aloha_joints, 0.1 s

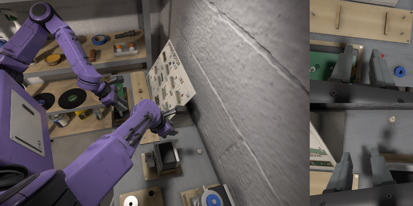R joints 140 27 30 111 77 46 69, 574 -187 156, 52 -5 -85, -10 -99 -1, 32. L joints 119 33 62 127 56 69 58, 444 39 141, 43 -16 -89, -37 -93 -1, 30. Torso joints 779. Base. Camera 374 -417 721, 29 54 -79, 87 -49 -2
[2.076, 0.577, 1.090, 2.218, 0.973, 1.201, 1.018, 0.32, 2.448, 0.465, 0.521, 1.945, 1.343, 0.800, 1.212, 0.34, 0.779, 0.000, 0.000, 0.000]

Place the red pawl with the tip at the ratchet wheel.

[1.964, 0.369, 1.098, 2.131, 0.865, 1.210, 1.202, 0.32, 2.362, 0.559, 0.508, 1.759, 1.480, 0.755, 0.859, 0.37, 0.779, 0.000, 0.000, 0.000]
